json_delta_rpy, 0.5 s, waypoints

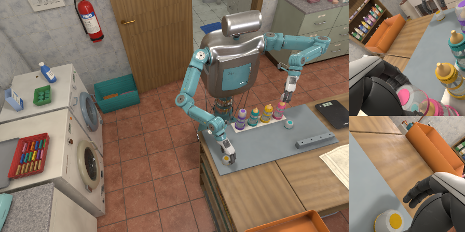R 628 -272 940, -1 -1 -100, 97 26 -1, 59, tips 15 10 124, 21 84 125, 4 84 125. L 421 182 1060, 0 0 -100, -87 50 0, 40, tips 15 -19 124, 22 -74 125, 4 -74 125. Base. Camera 1177 -623 2063, -64 10 -76, 26 96 -9

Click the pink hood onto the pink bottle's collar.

{"right": {"position": {"x": 0.0, "y": 0.6, "z": -22.6}, "rotation": {"roll": -0.1, "pitch": -0.2, "yaw": 0.1}, "grip": 0.63, "index": {"index_x": 0.0, "index_y": 0.4, "index_z": -0.1}, "middle": {"middle_x": 0.0, "middle_y": 0.2, "middle_z": 0.0}}, "left": {"position": {"x": -0.1, "y": -0.1, "z": -30.0}, "rotation": {"roll": 0.1, "pitch": 0.0, "yaw": 0.8}, "grip": 0.26, "thumb": {"thumb_x": 5.0, "thumb_y": -41.0, "thumb_z": -15.0}, "index": {"index_x": -1.3, "index_y": 27.3, "index_z": -8.2}, "middle": {"middle_x": 0.5, "middle_y": 13.4, "middle_z": -4.0}}, "base": {"forward": -0.2, "left": -0.2, "turn_left": 0.0}}
